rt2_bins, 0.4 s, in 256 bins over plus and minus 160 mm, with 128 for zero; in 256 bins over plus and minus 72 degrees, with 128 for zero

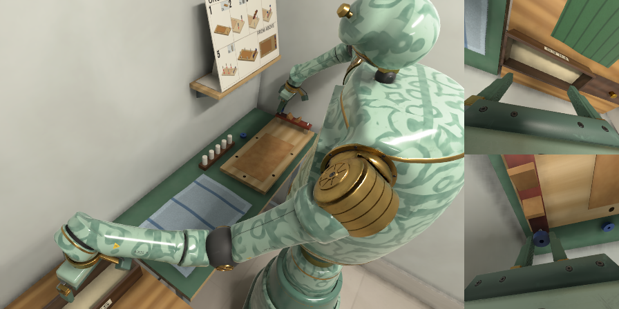R 323 -637 104, 23 -6 -97, 22 98 -1, 30. L 530 418 180, 26 -1 -97, 0 100 -1, 110. Base. Camera 125 608 882, 24 -70 -67, -92 -38 6

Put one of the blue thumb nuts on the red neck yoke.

0 128 127 120 128 128 128 254 128 128 128 128 128 128 0 128 128 128
